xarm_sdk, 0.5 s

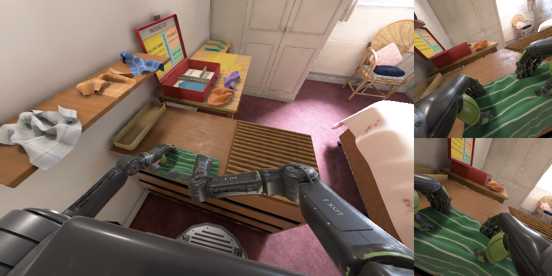R 408 135 712, 29 28 -91, 96 -9 28, 39, tips 15 20 124, 21 74 126, 4 74 125, -12 75 122, -27 77 110. L 424 261 714, 23 -34 -91, -95 10 -28, 40, tips 15 -19 124, 21 -74 125, 4 -74 125, -13 -75 121, -28 -77 109. Base. Head 12 50. Camera 95 18 1315, 63 13 -77, 21 -98 0
right.set_servo_cartesian([408.1, 135.0, 712.1, 163.2, -17.2, 89.5])
right.set_gripper_position(347)
right.move_thumb(14.9, 20.1, 124.0)
right.move_index(21.4, 74.3, 125.6)
right.move_middle(3.7, 74.5, 125.4)
right.move_ring(-12.5, 74.7, 121.8)
right.move_little(-27.4, 77.0, 109.6)
left.set_servo_cartesian([424.1, 261.2, 713.9, -162.9, -17.4, -101.3])
left.set_gripper_position(355)
left.move_thumb(15.0, -19.0, 124.3)
left.move_index(20.8, -74.0, 125.3)
left.move_middle(4.1, -74.2, 125.5)
left.move_ring(-12.7, -74.7, 121.2)
left.move_little(-27.7, -77.2, 108.9)
base.move(0.0, 0.0, 0.0)
head.move(11.9, 50.0)

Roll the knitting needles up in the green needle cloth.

right.set_servo_cartesian([428.8, 132.6, 709.0, 162.8, -17.2, 89.5])
right.set_gripper_position(358)
right.move_thumb(14.9, 19.1, 124.3)
right.move_index(21.4, 74.3, 125.5)
right.move_middle(3.8, 73.9, 125.3)
right.move_ring(-12.5, 74.8, 121.8)
right.move_little(-27.5, 77.1, 109.6)
left.set_servo_cartesian([443.7, 259.4, 713.6, -163.1, -17.5, -101.3])
left.set_gripper_position(354)
left.move_thumb(15.2, -18.9, 124.3)
left.move_index(20.8, -74.0, 125.2)
left.move_ring(-11.7, -75.7, 122.2)
left.move_little(-27.7, -77.3, 108.9)
head.move(11.8, 50.0)
